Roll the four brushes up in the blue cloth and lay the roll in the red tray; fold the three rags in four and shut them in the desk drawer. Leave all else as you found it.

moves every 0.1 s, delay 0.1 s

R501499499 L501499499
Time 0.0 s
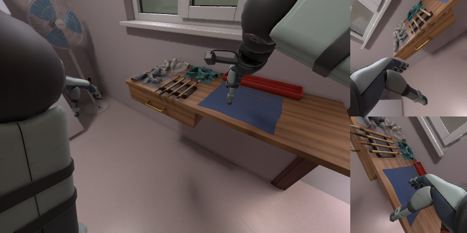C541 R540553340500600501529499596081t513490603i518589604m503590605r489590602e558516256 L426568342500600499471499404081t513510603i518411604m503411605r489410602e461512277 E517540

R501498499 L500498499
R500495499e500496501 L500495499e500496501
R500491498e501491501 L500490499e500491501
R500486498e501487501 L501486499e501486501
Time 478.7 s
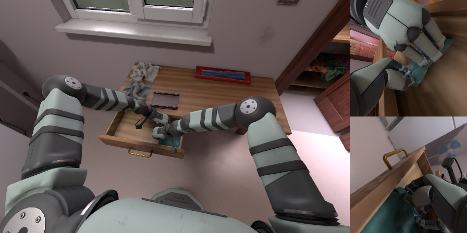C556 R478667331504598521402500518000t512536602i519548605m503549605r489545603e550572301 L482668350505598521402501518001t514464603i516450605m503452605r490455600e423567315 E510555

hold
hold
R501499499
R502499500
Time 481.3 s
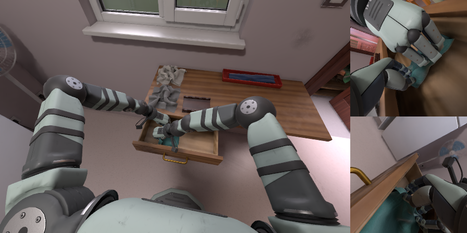C555 R478668332504598521402500518000t512536602i519548605m503549605r489545603e549573301 L482668350504598521402501518001t514464603i516450605m503452605r490455600e423567315 E510555

hold
hold
L501499499
R499500499 L499500499
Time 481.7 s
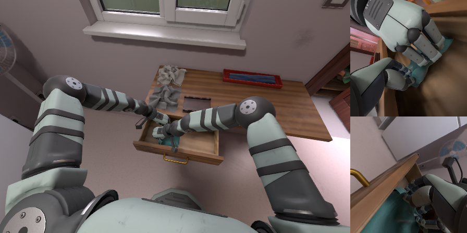C556 R479668331504598521402500518000t512536602i519548605m503549605r489545603e550573301 L482668350505598521402501518001t514464603i516450605m503452605r490455600e424567315 E510555

R497502500 L497502500
R496503500 L496503500
R497503500 L497504500
R497503500 L497504500500500501500
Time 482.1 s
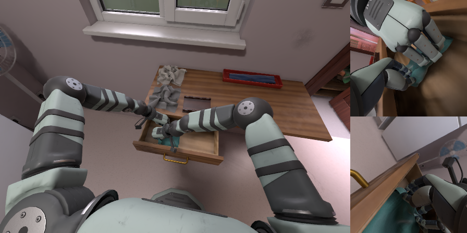C556 R477669332504598521402500518000t512536602i519548605m503549605r489545603e549574301 L481669351505598521402501518001t514464603i516450605m503452605r490455600e423568315 E510555

R497503500 L497503500
R496503499 L497503500
R496504499 L497504500
R497504500 L497504500
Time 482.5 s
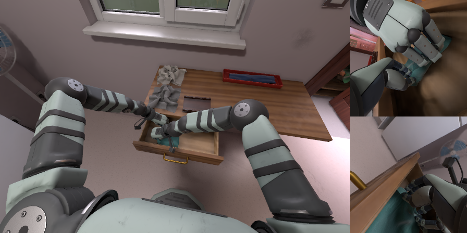C556 R476670332504598521402500518000t512536602i519548605m503549605r489545603e547575301 L479671351504598521402500518001t514464603i516450605m503452605r490455600e423569315 E510555

R497503500 L497504500
R497503499 L497504500
R497504499 L497503500
R497504500 L497503500
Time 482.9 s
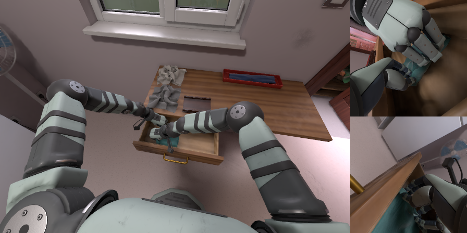C556 R474672332504598521402500518000t512536602i519548605m503549605r489545603e545577300 L478673351504598520402500518001t514464603i516450605m503452605r490455600e423571315 E510555

R498504500 L497504499
R498504499 L497504499
R499503499 L498503500
hold
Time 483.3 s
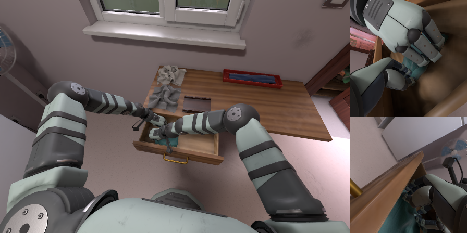C556 R473674333504598521402500518000t512536602i519548605m503549605r489545603e544579300 L477675352504598521402500518001t514464603i516450605m503452605r490455600e423572315 E510555

L501500499
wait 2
R500499499t503518491i498488495m500493497 Lt502481491i501515494m500506497r500499500
R499500498500500501500t502508497i499493498m500496499r500502500 L501500499500501501500t500491497i501509497m500503499r500498501
Rt501494501i500502500m500503500r500507500 Lt499505501i501500499m500497500r500493502
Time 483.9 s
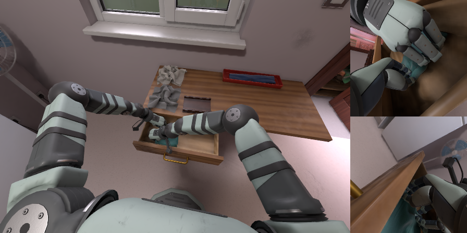C555 R473675333504598521402500518000t512536602i518548605m503549605r489545603e543580300 L476676352504598521402500518001t514465603i516450605m503452605r490455600e423573315 E510555

Rt501489502i500506500m500505500r500509499 Lt498510501i501496500m500494500r500491501
R501499499500500500500t501488502i500507500m500506500r501508499 L500500498t498511501i501495500m500494500
Rr501504500
Rt500497500i500501500m500501500r500501500 Lt500503500m500499500
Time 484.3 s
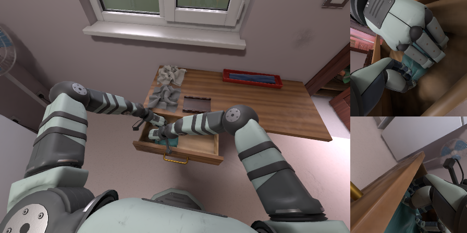C556 R472675332503598520402500518013t512527604i518553605m503553605r489553602e543580300 L476676352503598521402499519014t513473604i518447605m503447605r490446602e423573315 E510555

L501499499
R500498500t500498500i500502500m500502500r500502500 Lt500501500i500497500m500498500r500498500
R500497500t500499500i500501500m500501500r500501500 L500498499t500501500i500499500m500499500r500499500
R498496499t500497500i500503500m500503500r500503500 L498496500t500503500i500497500m500497500r500497500
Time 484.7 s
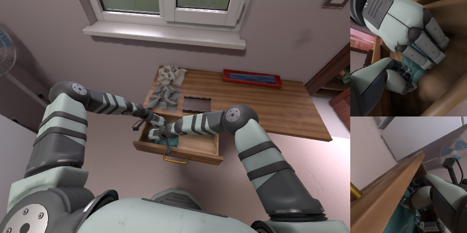C556 R472675333503598520402500518020t512523604i518555605m503555605r490556602e543580300 L476676352503598521402499519020t512477604i518445605m503445605r490444602e423573315 E510555

R496495499t500498500 L496495500
R495494500 L495494500
R494493501 L494492500
R495489500 L494489500
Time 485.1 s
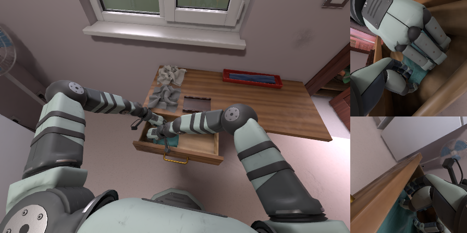C556 R470673333503598520402500518024t512521604i518557605m503558605r489558602e542579300 L474674352503598520402499519024t512479604i518442605m503442605r490442602e422571315 E510555

R495485500 L495485500
R497479500 L497479499
R500473499 L499472499
R502464499e508475500 L501464499
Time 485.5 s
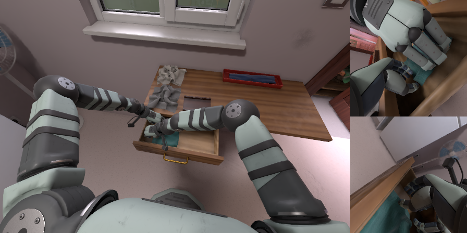C556 R468666333503598520402500518024t512521604i518558605m503558605r489558602e541575300 L472667352503598521402499519025t512479604i518442605m503442605r490442602e420566313 E510555

R503457499e510471499 L503457499
R502465499e506476498 L503465499
R501483499e502490499 L502483498
hold
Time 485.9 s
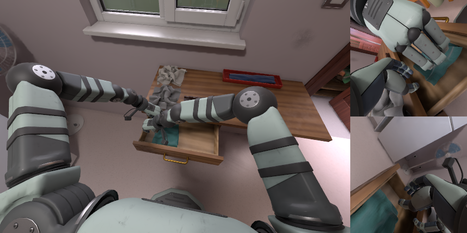C555 R469651333503598521402499518024t512521604i518558605m503558605r489558602e545563300 L473652352503598521402499519025t512479604i518442605m503442605r490442602e417555310 E510555

L500500500
hold
hold
hold
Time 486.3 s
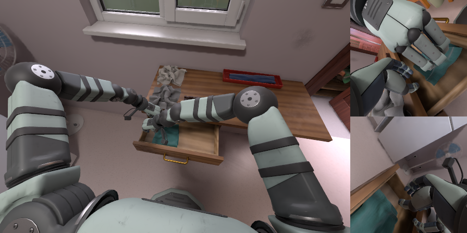C556 R469651333503598520402500518024t512521604i518558605m503558605r489558602e545563299 L473652352503598520402499519025t512479604i518442605m503442605r490442602e417555310 E510555

R502499498 L502499499
hold
L501499499
hold
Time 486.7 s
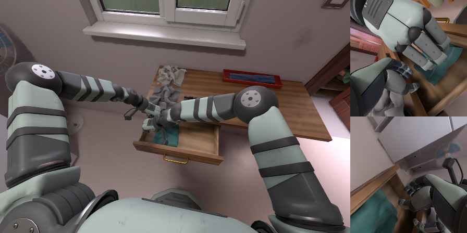C556 R469651333503598520402499518024t512521604i518558605m503558605r489558602e545563300 L473652352503598521402499519025t512479604i518442605m503442605r490442602e417555310 E510555

hold
R502484499499500500500t500497500i500503500m500503500r500503500 L501485499498499500500t500502500i500498500m500498500r500497500
R505469500497500500500t500496500i500504500m500504500r500504500 L501471500497499500500t500504500i500496500m500496500r500496500e496488494
R508465500496500500500 L501467500497500500500
R510469500496500501500 L501471499496500500500
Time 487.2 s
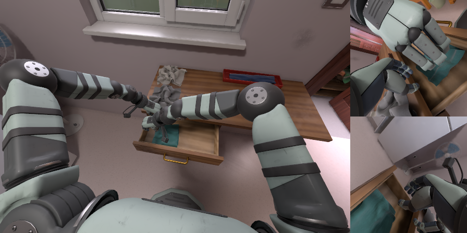C556 R470645333503598518402500518028t512519604i518560605m503560605r489560602e547558299 L473647352503598518402500518028t512481604i518440605m503440605r490439602e416551308 E510555

R512475501496500501500 L502476501496499501500
R514481502496500500500 L502481502496499501500
R518486505496500500500 L502484502496500501500
R522487507496500501500 L503485503496500501500
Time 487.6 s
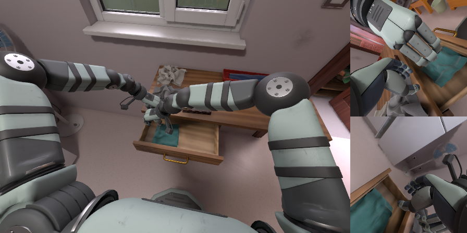C555 R474634334503599513402500518032t512517604i518561605m503562605r489562602e552551297 L473636353502599513402500517032t512483604i518438605m503438605r490438602e416546306 E510555

R527489511496500501500 L504486505496500501500
R532490514496500501500 L504488506496500501500
R537492517496500500500 L504491506496500501500
R540493519496500500500e521504498 L504492507496500501500
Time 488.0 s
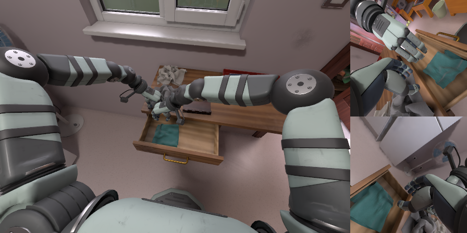C555 R483630338502600507402500518032t512517604i518561605m503562605r489562602e560549296 L474631355501600507402500518032t512483604i518438605m503438605r490438602e419544307 E510555

R543495521496500501500 L505494508496500501500
R543497521496500501500 L505496508496500501500
R529498513 L504498505
hold
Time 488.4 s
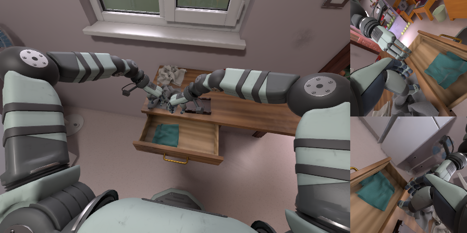C556 R503628347500600500402500518032t512517604i518561605m503562605r489562602e568550295 L476628358500600500402500518032t512483604i518438605m503438605r490438602e423546309 E510555

hold
R499499498
hold
hold
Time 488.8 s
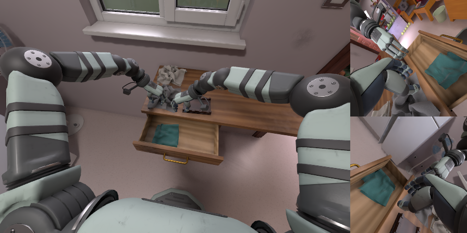C555 R505627348501600500402501518032t512517604i518561605m503562605r489562602e570550295 L476628359500600500402500517032t512483604i518438605m503438605r490438602e423546309 E510555

R501500500
R500500500
hold
L500499499
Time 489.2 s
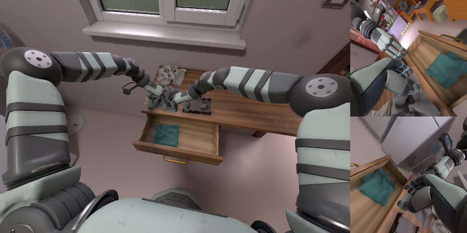C556 R505628349501600500402501518032t512517604i518561605m503562605r489562602e569551295 L476628359500600500402500517032t512483604i518438605m503438605r490438602e423546309 E510555

hold
hold
B502501500
B509504500
B519508500
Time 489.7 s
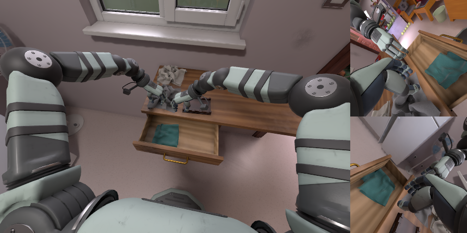C556 R505628349501600500402501518032t512517604i518561605m503562605r489562602e569551295 L476628359500600500402500517032t512483604i518438605m503438605r490438602e423546310 E510555

B529512500
B537516500
B543519500
B547520500
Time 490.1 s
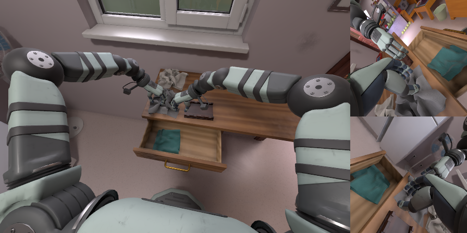C555 R505628350501600500402501518032t512517604i518561605m503562605r489562602e568551296 L476628360499600500402500517032t512483604i518438605m503438605r490438602e423547311 E510555

B547520500
B546520500
B544519500
B539517500
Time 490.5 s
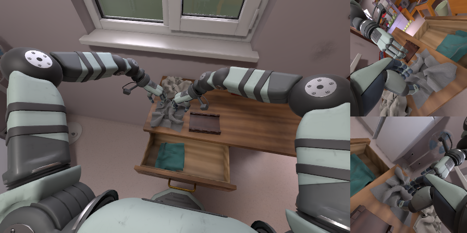C556 R505628349501600500402501518032t512517604i518561605m503562605r489562602e568551297 L476628359500600500402500517032t512483604i518438605m503438605r490438602e423546312 E510555

B532514500
B523510500
B514505500
hold
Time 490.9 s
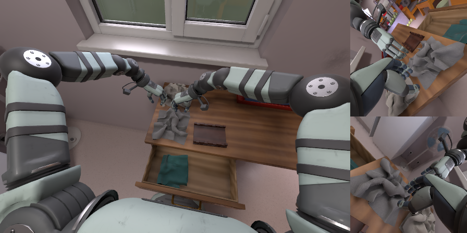C556 R505628348501600500402501518032t512517604i518561605m503562605r489562602e569550294 L476628358500600499402500517032t512483604i518438605m503438605r490438602e423546309 E510555

hold
hold
hold
hold
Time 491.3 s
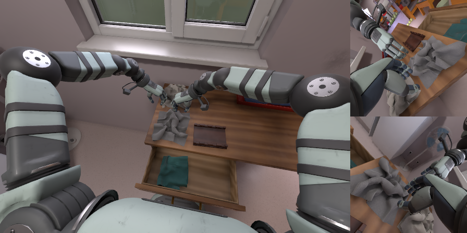C555 R505627349501600500402500518032t512517604i518561605m503562605r489562602e569550295 L476628359500600500402500517032t512483604i518438605m503438605r490438602e423546310 E510555

hold
hold
hold
hold
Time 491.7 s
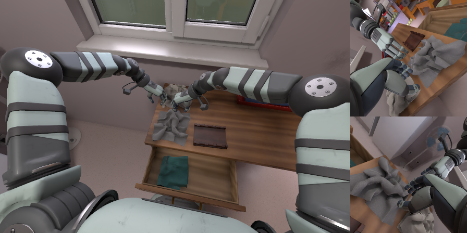C556 R505628349501600500402501518032t512517604i518561605m503562605r489562602e569551294 L476628359500600500402500518032t512483604i518438605m503438605r490438602e423546309 E510555

hold
R507506506500496500500i500501500r500499500 L502506501t501499500r500501500
R514512512500493500500t501506499i500498500m500499500 L505513503t501495500i499502500m500502500
R516515514500491500500t501501500i500500501 L506516504t500499500i499500500m500501500
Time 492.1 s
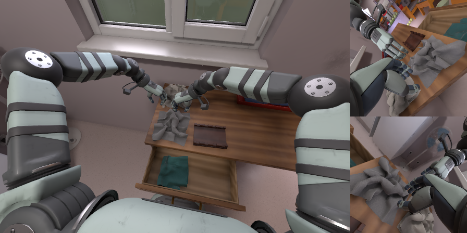C555 R506628350501600500401501516032t512517604i518562605m503562605r489562602e569552296 L476629360500600500402500517032t512483604i518438605m503438605r490438602e424547310 E510555

R515514513500491500500t501503500i500499500 L505516503t500496500i500502500m500501500
R511513510501491501500t500498500 L504514502501501500500t500502500i500500501
R509513508501492500500t500498500 L504513501
R506513506500494500500 L503513500t500502500
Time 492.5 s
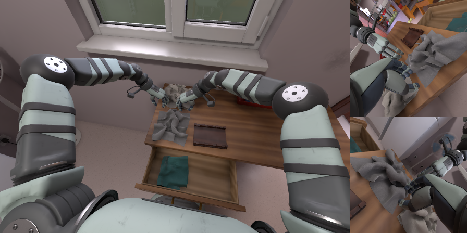C556 R512635356500600500400500503028t513520604i518561605m503561605r489561602e565559298 L478636361500600500402500518028t513480604i518440605m503440605r490439602e426552312 E510555

R504513506500497500500 L503513499i500500499
R503513505 L503513499
R503512504 L503512499
R502512502 L503511499
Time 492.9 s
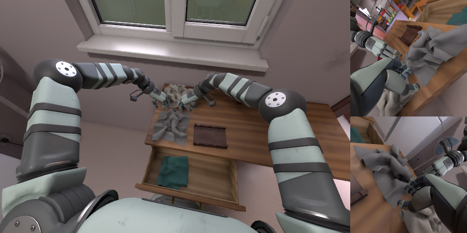C556 R514641359501600500400501497030t513518604i518560605m503561605r489561602e561565299 L479642362500600500402500518030t513482604i517440605m503440605r490439602e428556314 E510555

R501511501 L502510499
R501507500
L500501499
hold
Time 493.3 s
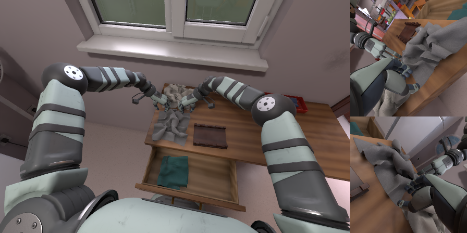C556 R514645360501600500400501497030t513518604i518560605m503561605r489561602e560570300 L480646362500600500402500518030t513482604i518439605m503440605r490439602e429558315 E510555

hold
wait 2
R501499497 L500499498
hold
R500498498
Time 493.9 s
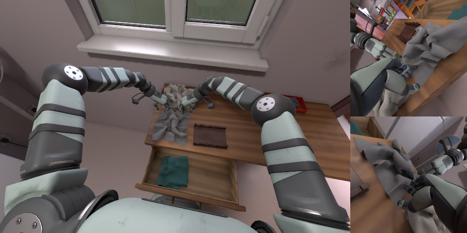C556 R514646360501600500400501497030t513518604i518560605m503561605r489561602e560570300 L480646362500600500402500518030t513482604i518439605m503440605r490439602e429558315 E510555

hold
hold
R501503498 L501502499
R501506498 L501505499
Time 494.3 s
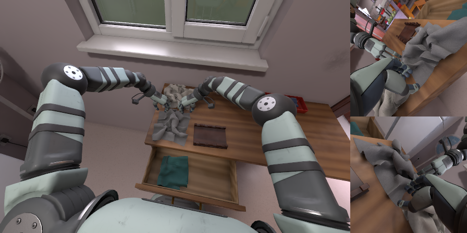C556 R514645360501600500400501497030t513518604i518560605m503561605r489561602e560569300 L480646362500600500402500518030t513482604i518439605m503440605r490439602e429558315 E510555

R501507498 L501506499
R500507499 L501506500
R500506499 L501506500
R500506498 L501505499
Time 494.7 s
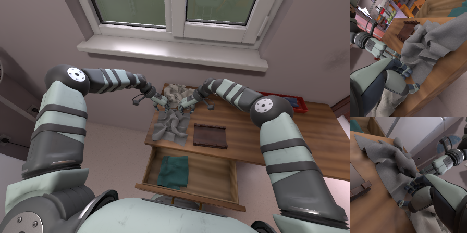C556 R514648360501600500400501498030t513518604i518560605m503561605r489561602e559572300 L480649362500600500402500518030t513482604i518439605m503440605r490439602e430560316 E510555

L501503499
hold
hold
hold
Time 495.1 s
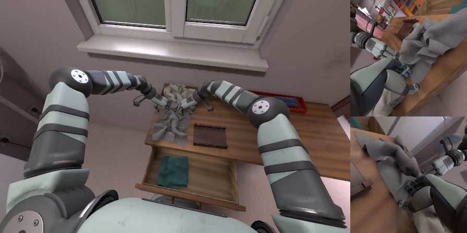C556 R514650360501600500400501497030t513518604i518560605m503561605r489561602e559573300 L480651362500600500402500518030t513482604i518439605m503440605r490439602e430562316 E510555

R501500498 L501500498
R501502498 L501501498
R501503498 L500502498
R500503499 L500503499
R501504498t500501500r500499500 L500503499
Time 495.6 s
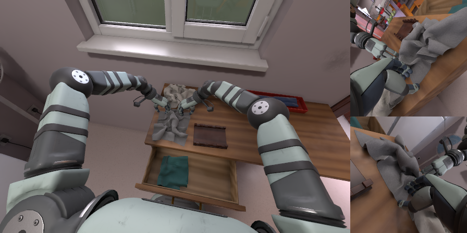C555 R514651360500600500400500497030t513518604i518560605m503561605r489561602e559574300 L480652362500600500402500518030t513482604i518439605m503440605r490439602e430562316 E510555

R501504498t500506499i500498500m500499500r500496500 L500504499
Rt501512498i500495500m500498500r500495500
Rt501513497i500494499m500497499 Li500500501m500499501
Rt500507499m500497500r500497500 Li500499501
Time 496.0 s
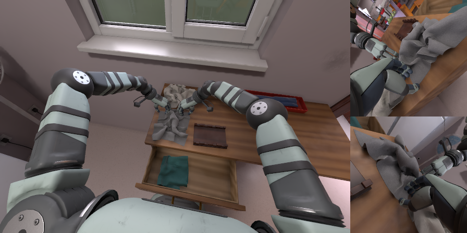C555 R514651361500600501400500497020t513526603i518558605m503559604r489557602e558574301 L481652363500600501402500518029t513482604i518440605m503440605r490439602e431563317 E510555

Rt500500501i500497500r500497500 Lm501498501
Rt500496502i500500501
Rr500498500
Rt500497501r500498500
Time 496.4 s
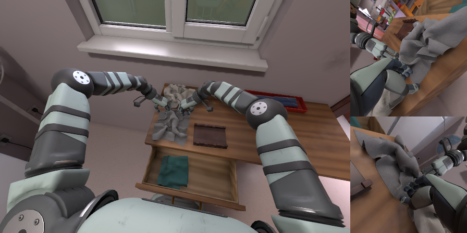C555 R514651361500600501400500497016t513527603i518555604m503556604r489553602e558575301 L481652363501600500402501518029t513482604i518440605m504440605r490439602e431563317 E510555

Rm500499501r500498500
Rr500498500
Rt500502499i500499500 Li500498501m499498501
Rt500506499i500496500m500498500 L499504499499500500500
Rt501511497i500494499m500496499
Rt502518493i499489497m500494498r500499500 Lm500498500
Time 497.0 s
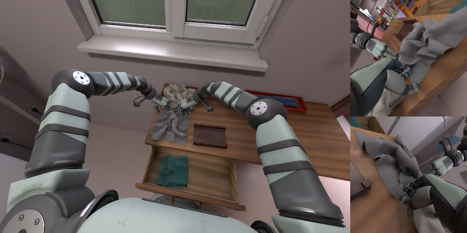C555 R514651361500600501400500497011t513529603i518553605m503554604r489551602e558574301 L481652363501600500402502519030t513482604i518440606m503439605r490439602e431563317 E510555

Rt502520491i499487496m501493498r500498500 L500504499
R502504499m501494499r500498500
Rr500498500 L500503499i500498500
Rt501511495r500497500
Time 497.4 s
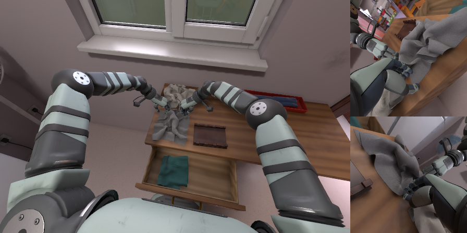C555 R514651361500600500400500497000t514538601i517549604m504548603r489549602e558575301 L480652363502600500402502518030t513482604i518440606m503438605r490439602e430564317 E510555

R502504498t501507497i500492498m500498500
Rt500503500i500495499m499500501r500498500
Rt500500501i500497500r500498500 Lm500500501
Rt499498501i500498500
Rt499498501 Lm500501500
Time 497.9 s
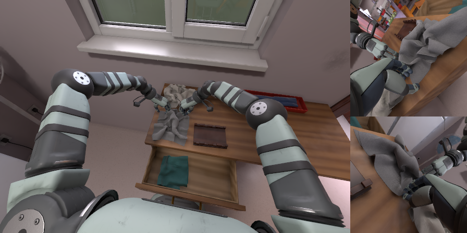C555 R514651361500600500400500497000t514537602i518548604m504548604r489546602e558575301 L480652363501600500402501519030t513482604i518439605m503438605r490439602e431564317 E510555

Rt499497501i500499500m500501501r500499500
Rt500497501
Ri500501501
Rt500498501
hold
Rt500501500i500499500r500499500 L500503499500500500500
Rt501510496i500495498m500498499
R502504498t502520492i499489496m500495498 L500504499500500499500t500499500i500501500m500502500r500501500
